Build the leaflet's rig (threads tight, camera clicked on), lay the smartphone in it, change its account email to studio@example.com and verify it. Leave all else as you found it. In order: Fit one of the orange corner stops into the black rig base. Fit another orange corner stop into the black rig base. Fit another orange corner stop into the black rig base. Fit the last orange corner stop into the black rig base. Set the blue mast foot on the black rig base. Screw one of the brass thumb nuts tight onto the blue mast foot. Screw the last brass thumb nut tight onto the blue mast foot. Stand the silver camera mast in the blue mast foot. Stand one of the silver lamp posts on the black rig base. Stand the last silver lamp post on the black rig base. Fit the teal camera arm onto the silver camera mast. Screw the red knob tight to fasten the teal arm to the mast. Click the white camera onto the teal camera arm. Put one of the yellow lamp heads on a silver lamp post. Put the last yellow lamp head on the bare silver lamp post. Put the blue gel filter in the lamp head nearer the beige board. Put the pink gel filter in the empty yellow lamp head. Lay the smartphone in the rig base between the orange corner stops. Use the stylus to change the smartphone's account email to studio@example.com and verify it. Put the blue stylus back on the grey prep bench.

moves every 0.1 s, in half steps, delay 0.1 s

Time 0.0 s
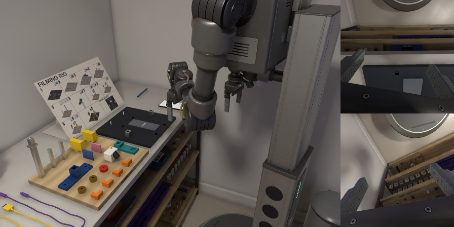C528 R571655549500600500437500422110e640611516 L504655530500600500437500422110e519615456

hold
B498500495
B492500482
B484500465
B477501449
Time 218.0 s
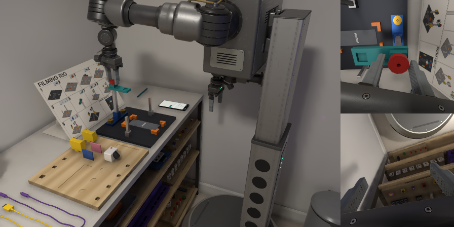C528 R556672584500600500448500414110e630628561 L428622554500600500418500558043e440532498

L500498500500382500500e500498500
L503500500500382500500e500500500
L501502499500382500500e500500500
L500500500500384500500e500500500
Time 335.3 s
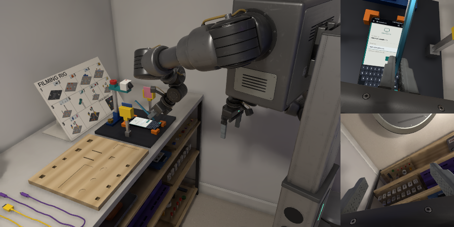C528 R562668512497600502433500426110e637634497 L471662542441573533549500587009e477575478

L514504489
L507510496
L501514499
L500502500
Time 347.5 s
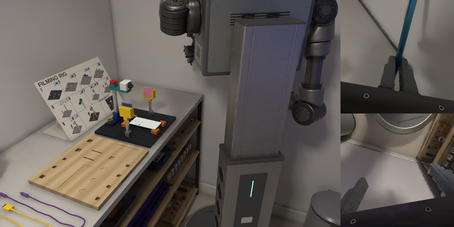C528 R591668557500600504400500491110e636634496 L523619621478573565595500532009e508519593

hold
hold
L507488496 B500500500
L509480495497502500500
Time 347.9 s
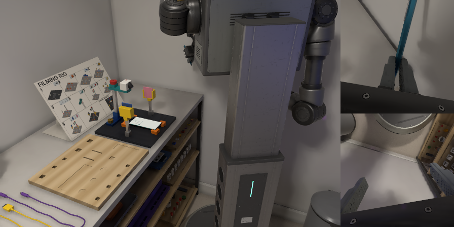C528 R591668557500600504400500491110e636634496 L523619621478573565595500532009e508519593

L493492498493506498500
L469514505490510496500
L442538512483518494500e353532500
L420554518477524494500e285566482
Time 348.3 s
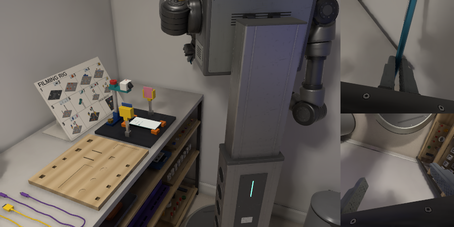C528 R591668557500600504400500491110e636634496 L522618620481576563596500528009e501517593

L405562519475526494500e275580456
L398564518472528494500e295582431
L398562518470528495500e340570426
L398562518470530498500e392548437
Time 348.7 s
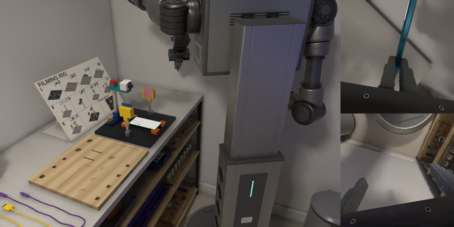C528 R590668557500600504400500491110e636634496 L503631624494587549599501511009e458532585

Re500500500 L396566519470530501500e430538453
Re499500501 L395566521470530501500e458542468
L391566519470530504500e485538487
L389564518472530505500e504544501
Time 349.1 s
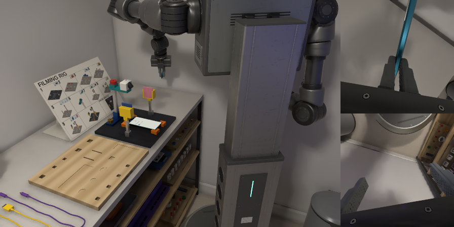C528 R591668557500600504400500491110e635634495 L481645629503596529599500489009e441542575

L395562518472530508500e531548520
L401560515473526509500
L420556515480522508500
L443558513487516507500e560572525
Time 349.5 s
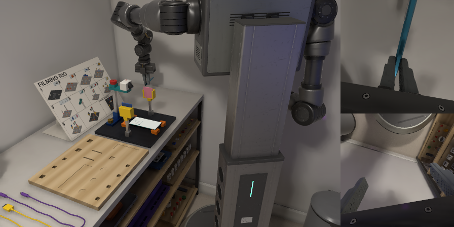C528 R590668557500600504400500491110e635634495 L458658632503600507595499468009e447552578

L470554506493508504500e552574514
L489550500497502503500
L497538500
L500526500
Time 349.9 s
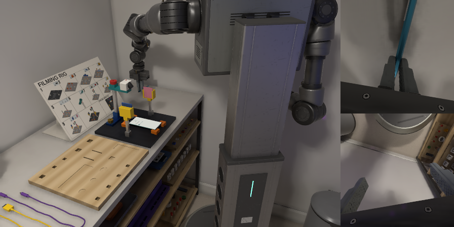C528 R591668557500600504400500491110e635634495 L450670634501600500592499461009e458566582

L500516500
L501512501
L500512500
L501510499
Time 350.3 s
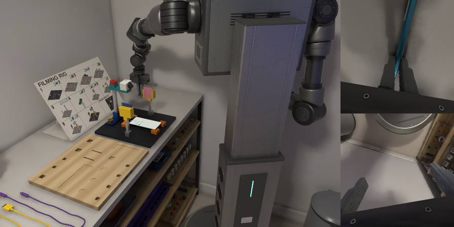C528 R591668557500600504400500491110e635634495 L450674634500600501592500461009e460569582

L501508499
hold
hold
hold
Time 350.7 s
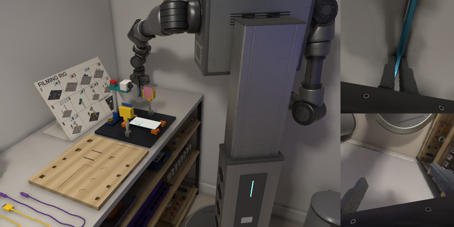C528 R591668557500600504400500491110e635634495 L450676634500600501592500462009e462571582

L499502499499500501517
hold
hold
hold
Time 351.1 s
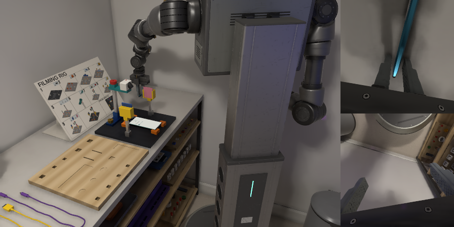C528 R591668557500600504400500491110e635634495 L450676634500600500592500462026e462571582

L501490499
L501466499
L501442499
L507428496
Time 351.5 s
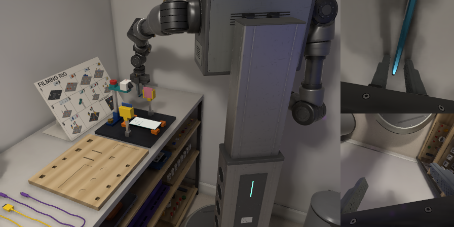C528 R591668557500600504400500491110e635634495 L450673634500600500592500462026e460568582

L517422492499502499540
L527418488497502500540
L529426486499500501540
L524446488500500500540
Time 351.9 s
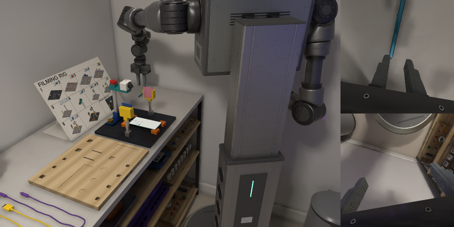C528 R591668557500600504400500491110e635634495 L453657632500600500592500461031e450554580

L516466490499500499540
L507486496499500499540
L500498500499500499535
hold
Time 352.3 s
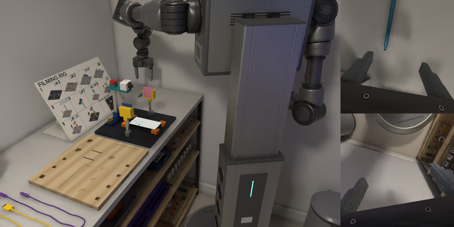C528 R591668557500600504400500491110e635634495 L457648630500600500592500461089e447548578

L501500501500500500500
hold
hold
hold
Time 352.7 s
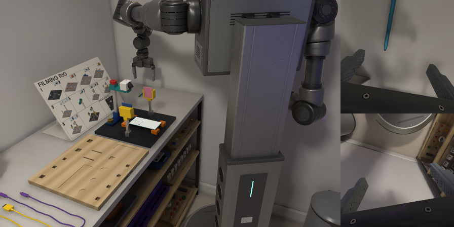C528 R591668557500600504400500491110e635634495 L457649630500600499592500461110e447548579

hold
hold
hold
hold
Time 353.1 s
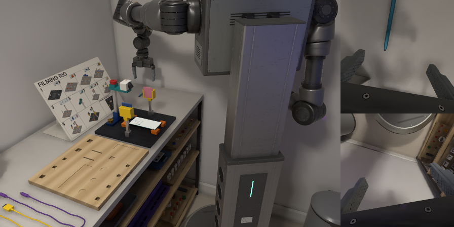C528 R591668557500600504400500491110e635634495 L457649630500600500592500461110e447548579

hold
hold
hold
hold
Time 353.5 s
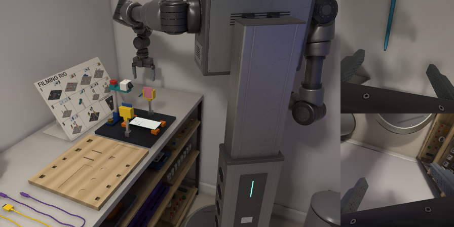C528 R591668557500600504400500491110e635634495 L457649630500600500592500461110e447548579

done
